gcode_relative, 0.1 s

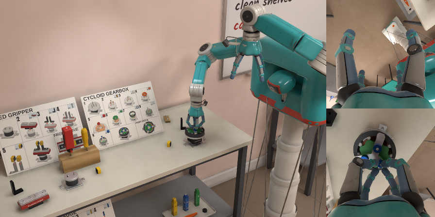R 293 -389 109, 0 0 -100, 42 91 0, 14, tips 0 -15 120, 10 0 118, 0 13 118, -15 0 118. L 408 92 608, 0 0 -100, 0 -100 0, 126, tips 0 73 123, 73 0 123, 0 -73 123, -73 0 123. Base. Camera 1361 1102 1151, -45 -77 -45, -86 51 -1

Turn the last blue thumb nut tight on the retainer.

T1 G91 G1 X3.7 Y0.0 Z13.5 A0.0 B0.0 C2.1 S32.4
T1 M100 (thumb) 0.0 -6.2 2.8
T1 M100 (index) 9.7 0.0 4.2
T1 M100 (middle) 0.0 9.1 4.4
T1 M100 (ring) -7.3 0.0 3.7
